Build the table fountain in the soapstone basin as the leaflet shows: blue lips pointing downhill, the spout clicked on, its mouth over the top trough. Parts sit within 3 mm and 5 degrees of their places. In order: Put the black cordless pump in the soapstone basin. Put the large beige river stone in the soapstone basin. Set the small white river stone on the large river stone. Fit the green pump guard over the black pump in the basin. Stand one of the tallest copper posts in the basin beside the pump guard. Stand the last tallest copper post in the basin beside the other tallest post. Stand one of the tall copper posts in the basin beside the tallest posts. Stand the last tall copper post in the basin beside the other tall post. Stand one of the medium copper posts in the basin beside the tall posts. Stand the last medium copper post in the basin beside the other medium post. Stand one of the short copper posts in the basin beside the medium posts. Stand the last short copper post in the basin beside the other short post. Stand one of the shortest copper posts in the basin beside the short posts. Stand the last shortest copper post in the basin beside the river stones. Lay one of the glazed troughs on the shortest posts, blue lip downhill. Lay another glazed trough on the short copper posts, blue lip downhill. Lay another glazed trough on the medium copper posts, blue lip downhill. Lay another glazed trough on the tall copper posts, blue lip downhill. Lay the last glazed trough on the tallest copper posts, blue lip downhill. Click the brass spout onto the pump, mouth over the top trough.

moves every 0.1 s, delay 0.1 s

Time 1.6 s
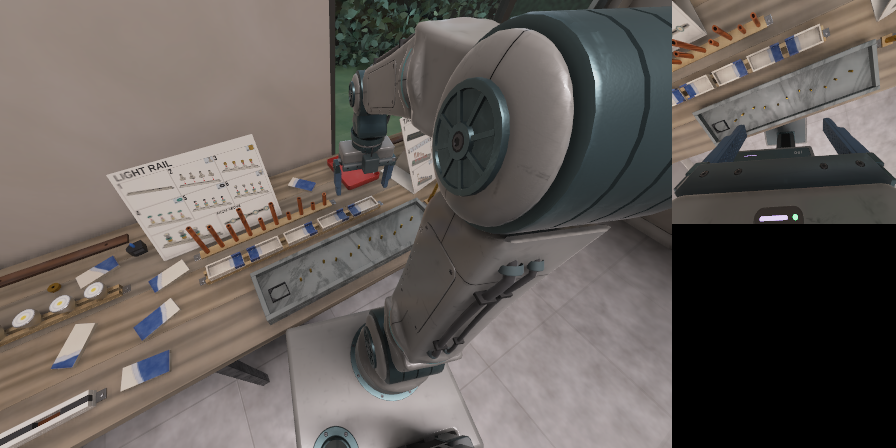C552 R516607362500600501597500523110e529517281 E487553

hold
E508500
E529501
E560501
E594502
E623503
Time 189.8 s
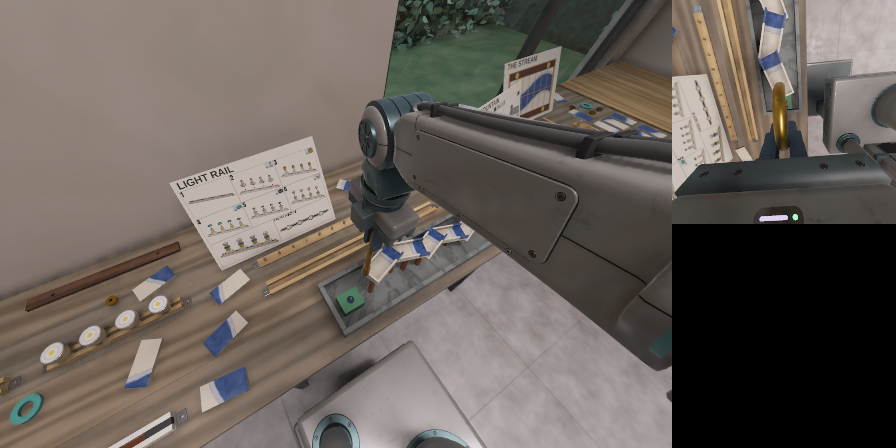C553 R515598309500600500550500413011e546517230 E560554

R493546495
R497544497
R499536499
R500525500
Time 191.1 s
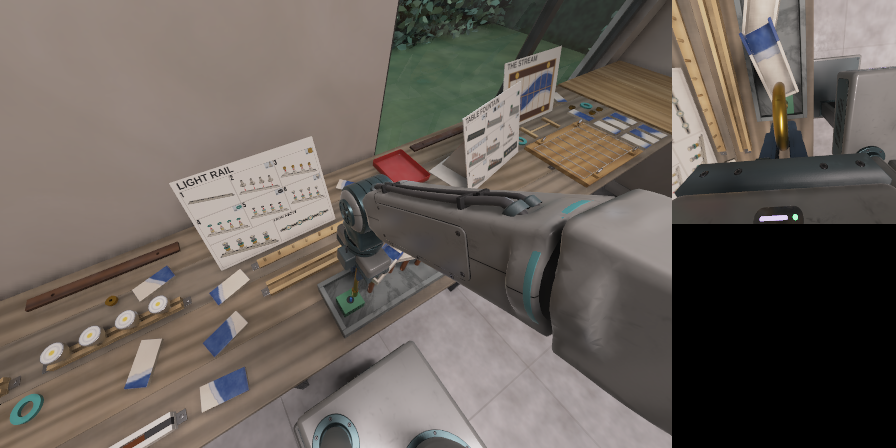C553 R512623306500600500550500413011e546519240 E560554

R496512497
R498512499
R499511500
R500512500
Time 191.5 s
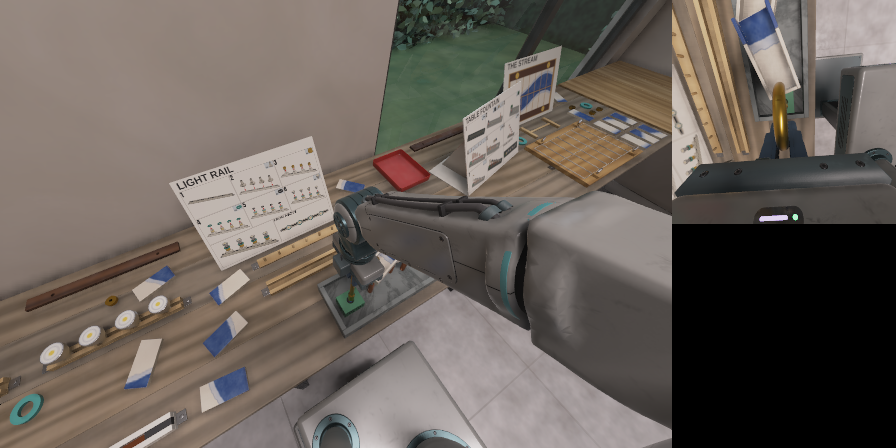C553 R510629306500600500550500413011e546520244 E560554

R501512500
R501512499
R500511499
R500512500
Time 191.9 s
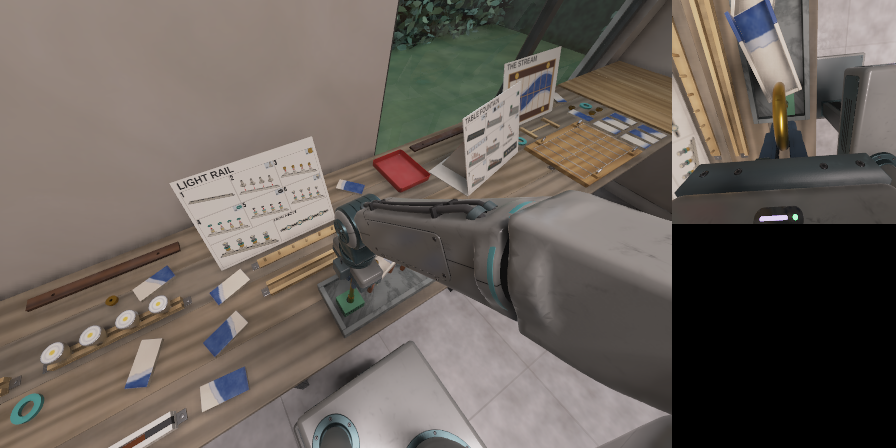C553 R510632306499600501550501413011e545521246 E560554

hold
hold
hold
R500506500
R500501500500500499519
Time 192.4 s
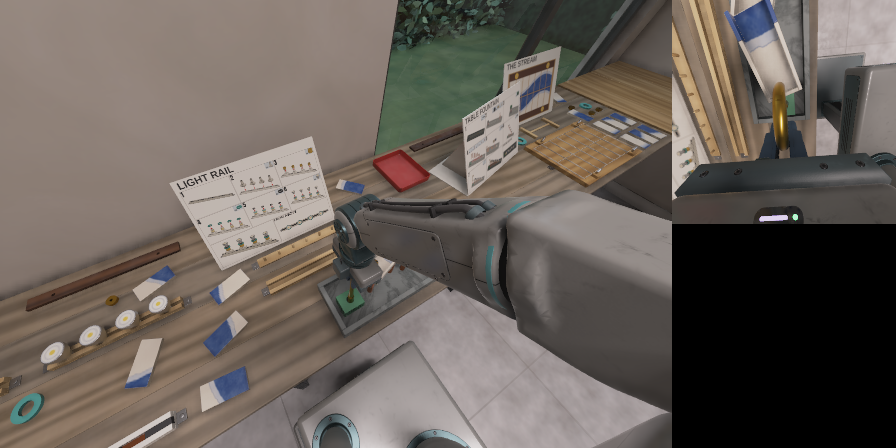C553 R510632306499600500550501413011e545521246 E560554

R500500500
hold
hold
R500497500
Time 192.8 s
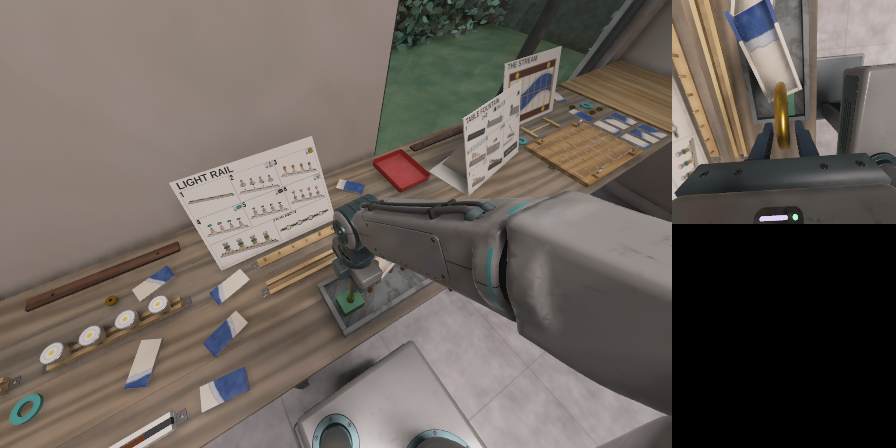C553 R510632306500600500550500413030e545521246 E560554

R500486500
R501474500
R501466500
R501464500
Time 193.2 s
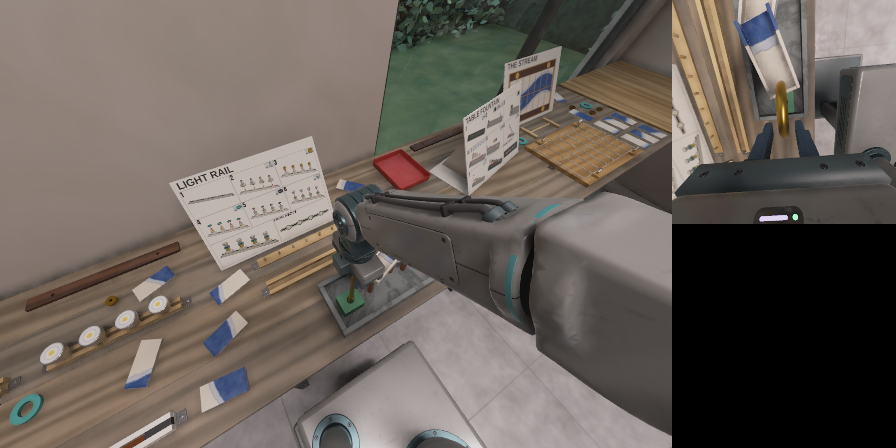C553 R510625306500600500550500413030e546520242 E560554

R504463499500499500500
R510464497500497500504
R526472492500492500500
R542482488499488500505
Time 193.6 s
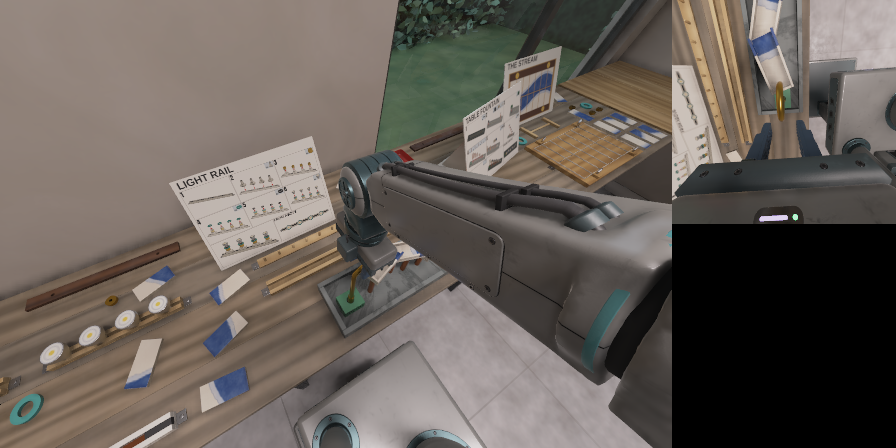C553 R515608304500600501555501416034e546517229 E560554

R554491484499485500500
R559497483500484500505
R561500482500483500500
R561500482499483500505
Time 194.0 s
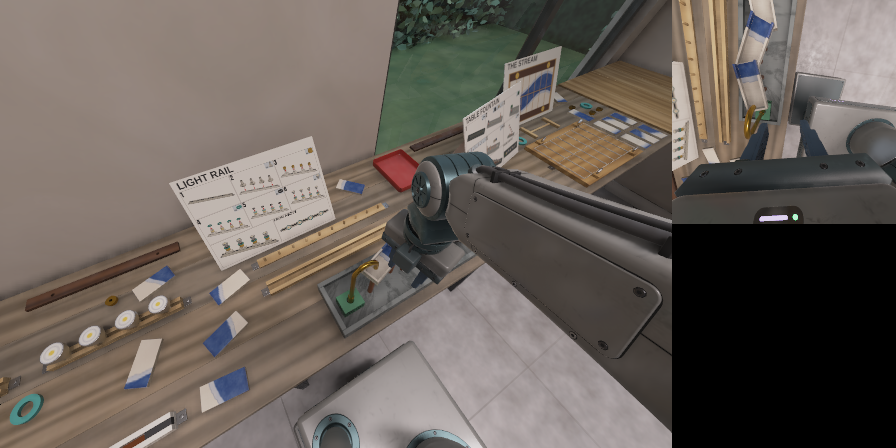C553 R536606299500600501570501429044e546517218 E560554

R561500482499482500500
R561501482500482500504
R562501482500483499500
R561501483500483499505
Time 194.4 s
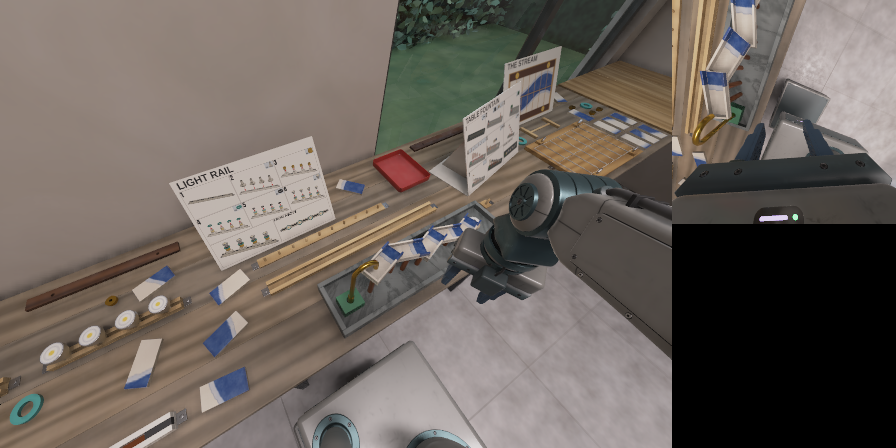C553 R561606291499600501586501449053e546517211 E560554

R558500484500484499500
R554500485500485499500
R542500488499488499500
R528501492499492499500
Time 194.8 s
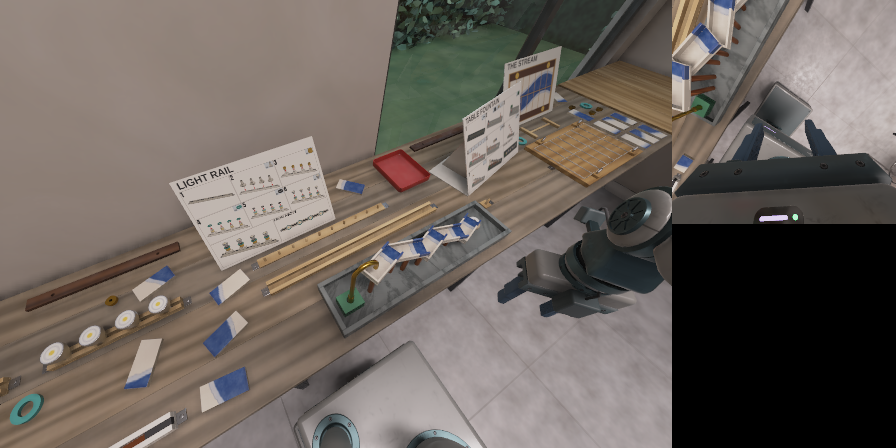C553 R586606284499600500596501471058e547517212 E560554

R514501496
R505500499
hold
hold
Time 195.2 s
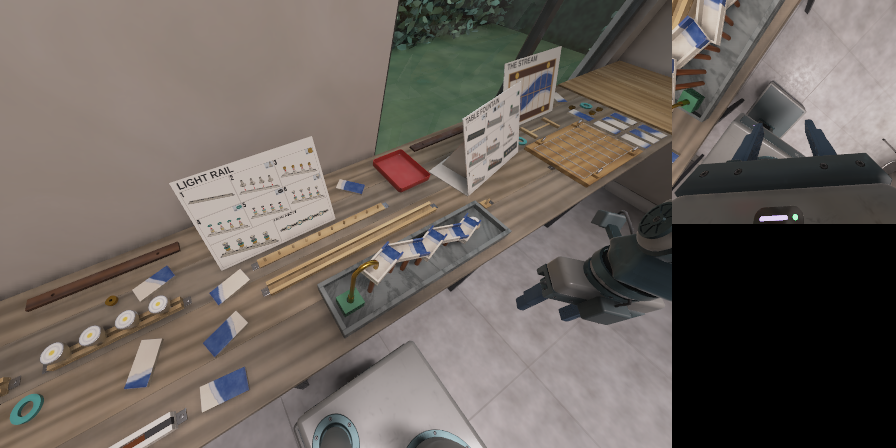C553 R590606283500600500597500474058e548517213 E560554

hold
hold
hold
hold
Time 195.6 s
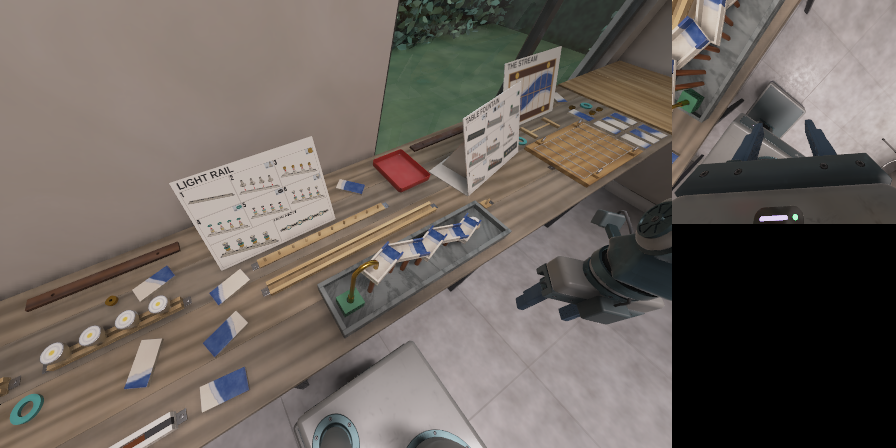C553 R590606283500600500597500474058e548517213 E560554

hold
hold
hold
hold
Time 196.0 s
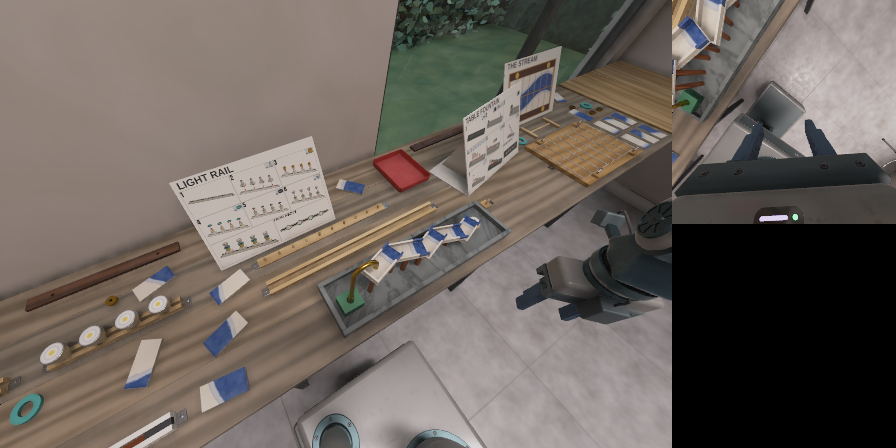C553 R590606283500600500597500474058e548517213 E560554

done
